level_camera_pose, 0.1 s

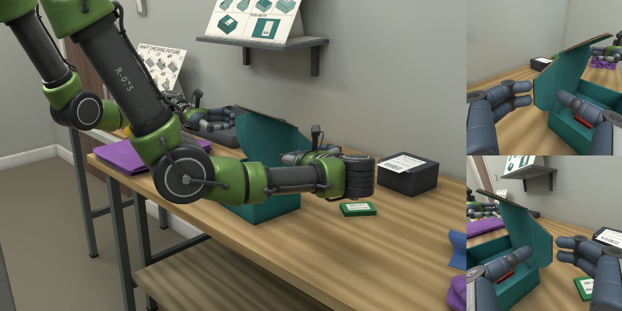R 168 406 1088, 8 13 99, 100 -5 -7, 33, tips 0 -26 130, 12 24 130, -12 24 130. L -16 405 1347, 96 13 -26, -27 5 -96, 33, tips 0 25 130, 12 -24 131, -12 -24 131. Base. Camera 575, -1 35 94, 100 4 0
R542601522508513599600495493033t500500500i500500500m500500500 L496601587596513474473505404033t500500500i500500500m500500500 B500500500

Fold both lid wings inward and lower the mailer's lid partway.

R543601523509513599600495491033 L498602588596513476475505403033t500499500
